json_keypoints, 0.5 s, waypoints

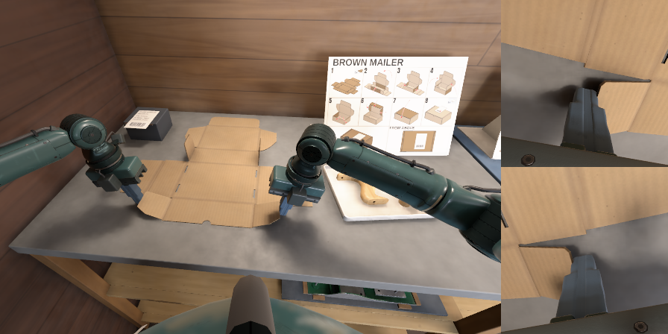R 440 -81 26, 2 19 -98, -10 -98 -19, 0. L 475 290 26, 0 -18 -98, -6 -98 18, 0. Base. Head 0 43. Camera 112 0 476, 73 0 -68, 0 -100 0
{"right": {"points": [436.9, -103.7, 143.8, 440.8, -71.3, 27.8, 438.9, -90.8, 24.0]}, "left": {"points": [475.5, 311.3, 144.6, 474.6, 280.3, 28.2, 475.8, 299.9, 24.7]}, "base": [0.0, 0.0, 0.000], "head": [0.000, 0.752]}

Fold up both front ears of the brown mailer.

{"right": {"points": [440.2, -63.3, 172.6, 444.5, -23.5, 59.0, 442.6, -43.3, 53.9]}, "left": {"points": [472.1, 270.4, 173.0, 470.1, 232.0, 58.9, 471.4, 251.5, 54.1]}, "base": [-0.2, 0.1, 0.000]}
